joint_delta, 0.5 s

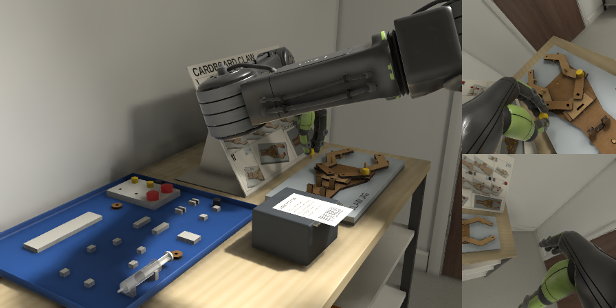R joints 116 46 -76 128 -93 100 -100, 381 -139 362, 0 0 -100, 100 0 0, 96, tips 15 -12 123, 21 106 124, 4 106 125, -13 107 122, -28 104 102. L joints 59 53 -63 95 90 -56 -28, 510 193 89, 2 -4 -100, -50 87 -5, 7, tips 16 -36 124, 24 -57 125, 7 -58 125, -10 -43 56, -22 -42 51. Torso joints 416. Base. Camera -465 675 450, 90 -28 -33, -29 -96 0

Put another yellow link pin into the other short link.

R500500501501501500501500 L515423470432493511471493t501492498i499504499m500504498r500500500l501501501 B500500500
